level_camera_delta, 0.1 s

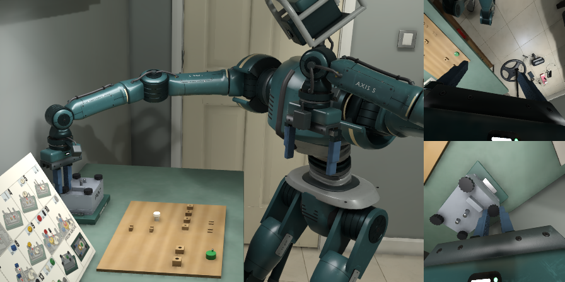R -409 573 1353, -1 100 1, -53 1 -85, 22. L 219 357 1026, 0 100 0, 60 0 -80, 110. Base. Camera 671, 1 30 95, 100 -3 0

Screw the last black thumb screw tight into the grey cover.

R499500499500463500510 L500500500 B500500500
